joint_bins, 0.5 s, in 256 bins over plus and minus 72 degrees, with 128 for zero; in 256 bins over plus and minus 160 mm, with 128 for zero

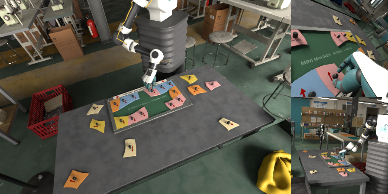R joints -35 29 115 -15 -86 105, 194 -450 37, 1 -4 -100, 6 -100 4, 11, tips 15 28 124, 15 64 126, 7 43 66, -10 41 59, -21 41 54. Torso joints 445. Base. Camera 701 -983 737, -51 47 -72, 76 64 -13

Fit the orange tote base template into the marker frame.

131 129 138 129 127 110 52 128 130 128 128 127 129 128 129 131 128 128 129 128 128 129 128 128 128 128
